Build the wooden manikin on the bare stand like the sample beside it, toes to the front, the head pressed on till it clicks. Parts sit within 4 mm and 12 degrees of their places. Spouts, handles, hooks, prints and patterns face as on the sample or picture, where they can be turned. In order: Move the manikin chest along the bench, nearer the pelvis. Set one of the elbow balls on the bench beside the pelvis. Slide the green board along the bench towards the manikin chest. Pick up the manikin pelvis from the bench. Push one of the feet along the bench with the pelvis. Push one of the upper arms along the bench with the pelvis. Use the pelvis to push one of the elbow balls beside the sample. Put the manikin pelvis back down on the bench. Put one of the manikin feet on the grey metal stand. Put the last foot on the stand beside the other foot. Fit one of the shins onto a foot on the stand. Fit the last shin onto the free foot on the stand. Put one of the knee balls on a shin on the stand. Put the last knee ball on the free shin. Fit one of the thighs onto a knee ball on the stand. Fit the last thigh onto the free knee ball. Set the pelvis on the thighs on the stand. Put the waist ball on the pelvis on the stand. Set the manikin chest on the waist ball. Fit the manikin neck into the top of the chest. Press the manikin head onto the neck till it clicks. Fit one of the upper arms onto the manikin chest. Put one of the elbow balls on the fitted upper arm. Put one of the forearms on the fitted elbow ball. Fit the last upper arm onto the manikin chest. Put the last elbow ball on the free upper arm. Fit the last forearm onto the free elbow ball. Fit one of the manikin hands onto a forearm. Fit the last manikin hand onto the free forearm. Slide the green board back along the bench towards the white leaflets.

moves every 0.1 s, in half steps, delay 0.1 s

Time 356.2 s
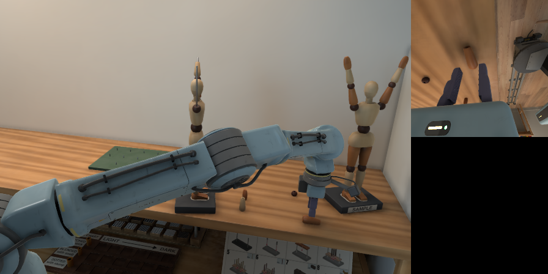C520 R572625446500600500477500403033e509565395

hold
R500510500
R501520502
R502530504
R502534504500498500500
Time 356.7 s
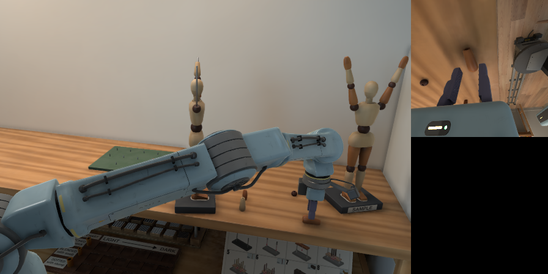C520 R572628447500600501477501403033e509566396

R502530504
R502520506
R500512506
R500506504
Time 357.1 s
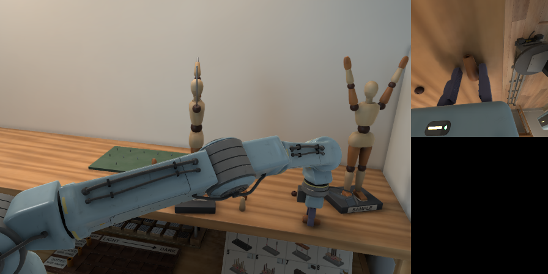C520 R572634448500600501478500402033e509571397

R501502502
hold
hold
hold
R500500500500500500484
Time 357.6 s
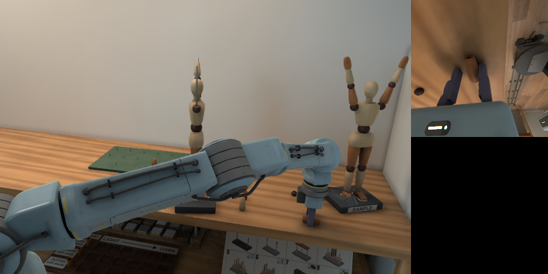C520 R572634448500600501478501402033e509572398

hold
hold
hold
hold
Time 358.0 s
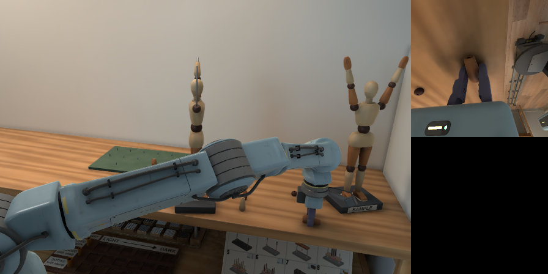C520 R572634448500600501478501402020e509572398

hold
R500490500500500500495
R500476500
R496452500
R490428498
R481410497
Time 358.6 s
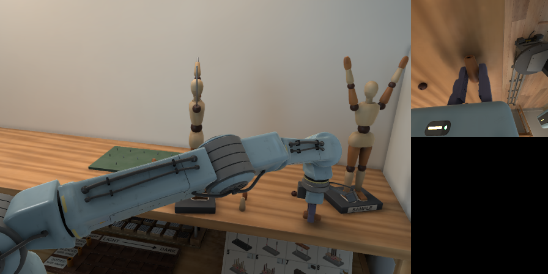C520 R572629448500600501478501402020e509568398

R472398496
R464394497e484422472
R459394495
R456396494
